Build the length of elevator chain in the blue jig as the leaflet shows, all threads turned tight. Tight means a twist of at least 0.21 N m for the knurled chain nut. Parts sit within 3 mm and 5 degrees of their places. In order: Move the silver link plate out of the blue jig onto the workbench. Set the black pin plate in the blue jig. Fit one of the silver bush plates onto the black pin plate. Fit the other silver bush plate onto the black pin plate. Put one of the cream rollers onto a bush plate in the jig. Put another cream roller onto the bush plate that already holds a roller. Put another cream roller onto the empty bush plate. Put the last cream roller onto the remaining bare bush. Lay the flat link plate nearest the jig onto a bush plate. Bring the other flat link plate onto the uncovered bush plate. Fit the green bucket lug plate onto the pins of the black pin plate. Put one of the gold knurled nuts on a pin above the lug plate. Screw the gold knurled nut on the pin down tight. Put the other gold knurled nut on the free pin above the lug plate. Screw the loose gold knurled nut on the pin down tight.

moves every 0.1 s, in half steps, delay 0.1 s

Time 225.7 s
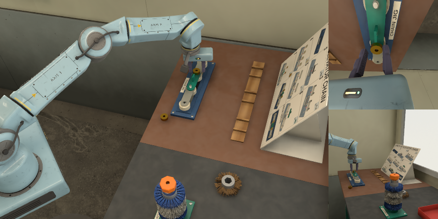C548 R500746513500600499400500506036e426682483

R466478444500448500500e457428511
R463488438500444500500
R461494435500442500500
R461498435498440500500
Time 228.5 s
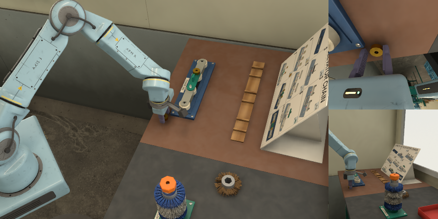C548 R472761467499600500463500407036e413655482

hold
R500500500500500500463
hold
hold
hold
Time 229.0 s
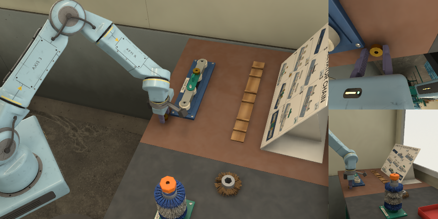C548 R472761467499600500463500407030e413655482

hold
hold
R500496502
R504476504500492500500
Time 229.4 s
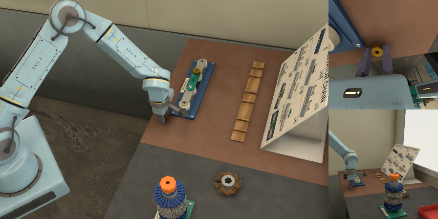C548 R472761467499600500463500407026e413655482

R511454511500480500500
R526438523500460500500
R538434536500438500500
R546448543500424500500
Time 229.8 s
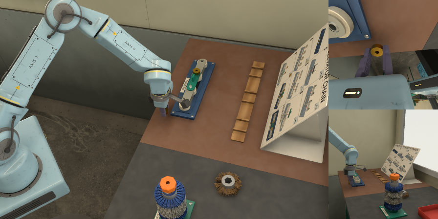C548 R476751471499600500485500401026e411650480

R547468545500420500500
R549484548500420500500
R551492550500416500500
R551498548500416500500
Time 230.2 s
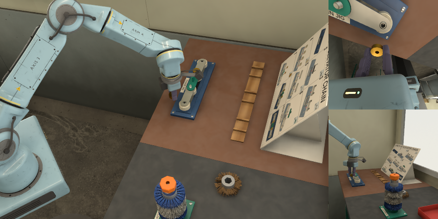C548 R485745479499600500537500407026e415651478

R549502546500418500500
R549500548500418500500
R545502545500424500500
R538506538502434500500
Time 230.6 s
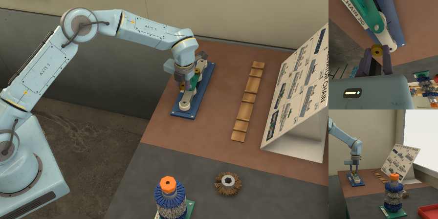C548 R495744490499600499585500447026e423659476

R527508527502452500500
R515504514500474500500
R506502505
hold
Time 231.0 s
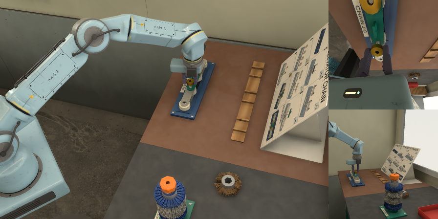C548 R502746496499600499598501482026e429666474

hold
hold
R500504502
R500508502
R500512500
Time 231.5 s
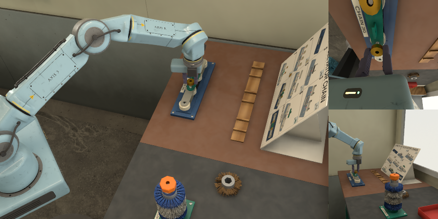C548 R502746496499600499598501482026e429667474

R500512500
R500510500
R500514500
R502500500
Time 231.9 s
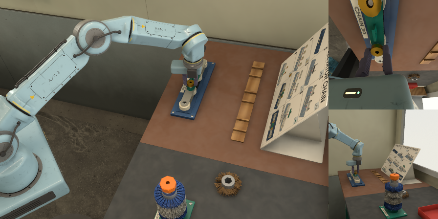C548 R502748496498600499598501482026e429668474

hold
hold
hold
hold
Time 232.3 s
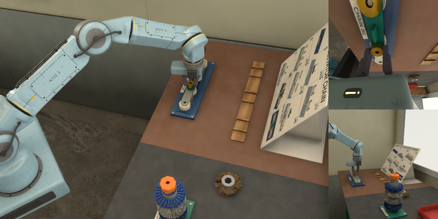C548 R502748496498600499598501482026e429668474

hold
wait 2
R500502500
R500506500
R500510500
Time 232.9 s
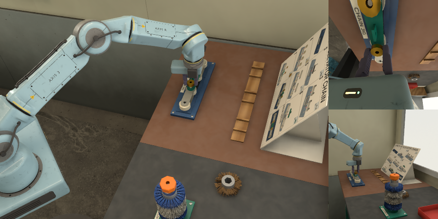C548 R502748496499600499598501482026e429668474

R500510500
hold
hold
R500502496500544500500
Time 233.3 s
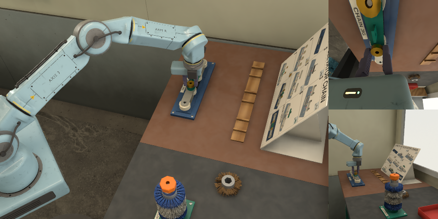C548 R502749496499600499598501482026e429668474

R499504490500590500500
R497504490500608498500
R495504491500610498500
R493504493500608498500
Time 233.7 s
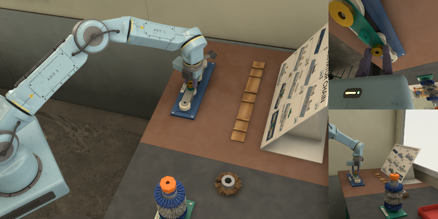C548 R501749494499600500570501428026e428668476

R491504493500610500500
R490504497500608500500
R490504499500608500500
R490504501498608500500
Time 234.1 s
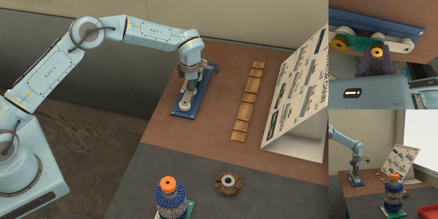C548 R499749493498600500496500400026e425668479

R490504503498606500500
R491504505500604498500
R493504507500600500500
R493504507500600500500
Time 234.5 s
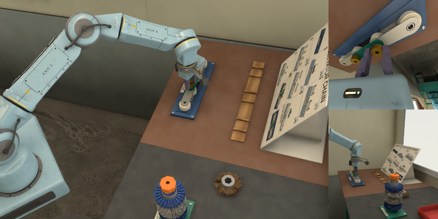C548 R496749494499600500421499439026e421668483

R495504510500600500500
R497504510500598500500e488520519
R499504510500596500500e487532525
R501504510498596500500e490528519
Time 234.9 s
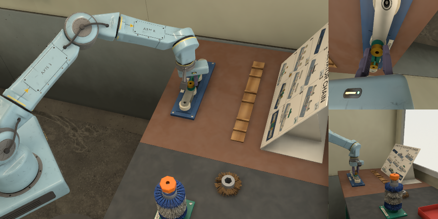C548 R495749496500600500400500508026e418672487

R503504510500594500500e499520510
R505504509500594500500
R505504509500588500500
R506504505500556500500
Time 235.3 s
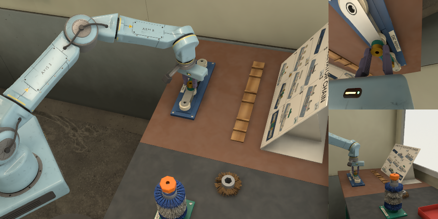C548 R496749498500600500428500570026e418675488

R502504500500520502500
hold
R500504500
R500500500500500500500
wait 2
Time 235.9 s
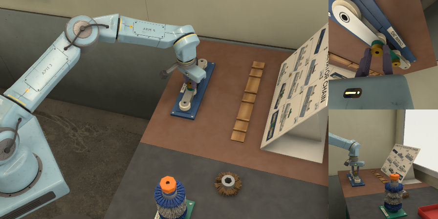C548 R496749499500600500435500576026e418675488

hold
R500500500500500500510
R500500500500500500508
hold
hold
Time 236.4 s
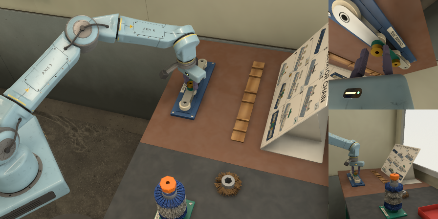C548 R496749499500600500435500576035e418675488

R500500500500498500500
R498484500500478500500
R496468500500452500500
R494472495500430500500
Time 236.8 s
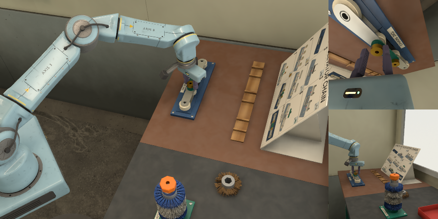C548 R496748499500600500430500571034e418674488

R493490491500414500500
R495498489500408500500
R497500488500408500500
R502500486500408500500
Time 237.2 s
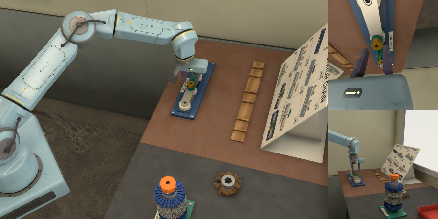C548 R495744497499600500402499518034e417670487

R503500488500406500500
R505500489500402500500
R507500489500402500500
R509500489500400500500
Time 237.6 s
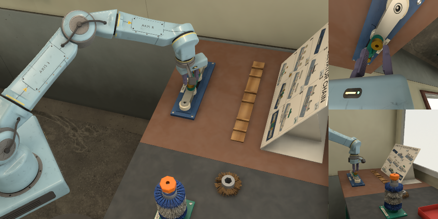C548 R495744495499600500413499450034e418668485

R511500491500400500500
R513500495500398500500
R513500495500398500500
R514500500500396500500
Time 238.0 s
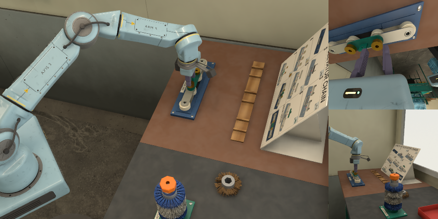C548 R498744493499600499471499404034e421668483

R514500502500396500500
R513500505502394500500
R511500507502394500500
R509500509500394500500
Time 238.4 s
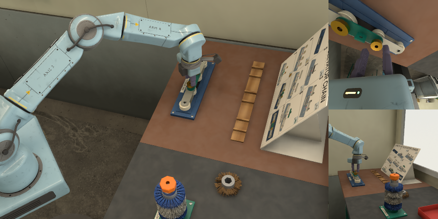C548 R501744493499600500548500412034e424668480

R509500511500394500500
R507500513500394500500
R503500512500396500500
R500500514500396500500
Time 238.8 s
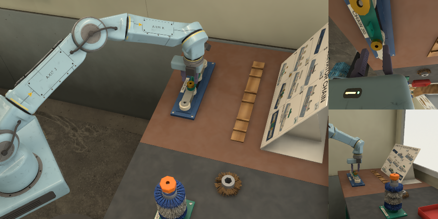C548 R502744496499600499599501484034e427669477

R498500514500396500500
R495500513500396500500e503492492
R493500511500398500500e501488492
R491500509500400500500e499488494
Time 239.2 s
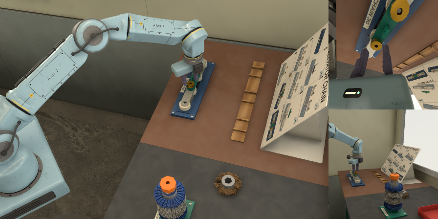C548 R502744499499600500581501559034e428667476

R489500509500400500500e496486496
R487500507500400500500e497484494
R488500503500400500500e497480488
R488504501500410500500e501482488
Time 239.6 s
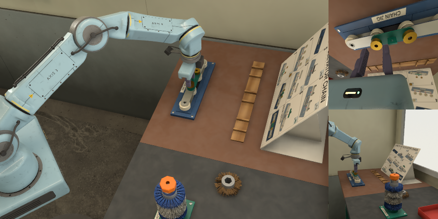C548 R500744500499600499528501596034e427665475

R492514501500444500500e501494494
R496522500500474498500e504504500
R500524498500490500500
R500516496500498500500
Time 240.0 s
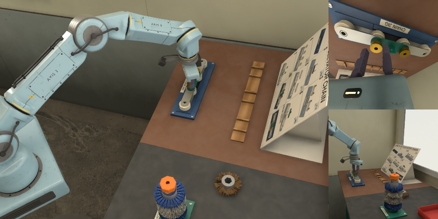C548 R498747500500600500482500598034e428663473

R500510498
hold
hold
hold
R500500500500500500466
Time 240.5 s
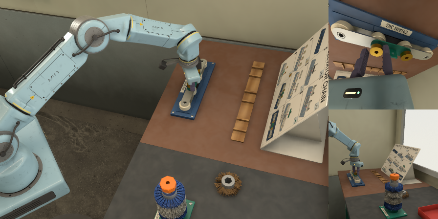C548 R498749500500600500481500598034e428664473

hold
hold
hold
R500500500500502500500
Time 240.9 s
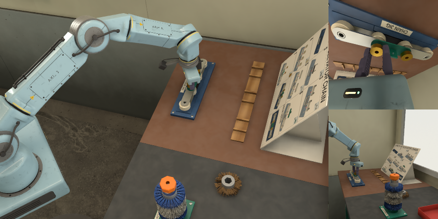C548 R498749500500600500481500598026e428664473

R504502500500530500500
R508502499500568500500
R512502499500592500500
R513502495500600500500
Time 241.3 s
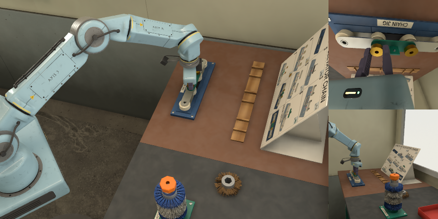C548 R499749499499600499524501597026e428667475

R513502493500602500500
R511502491500602500500
R509502491500604500500
R507502489500606500500
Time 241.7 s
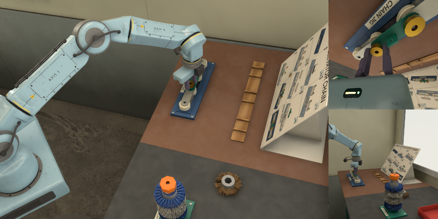C548 R501749498499600499585501553026e428669476

R505502489500606500500
R501502488500608500500
R499502488500606500500
R497502488500608500500
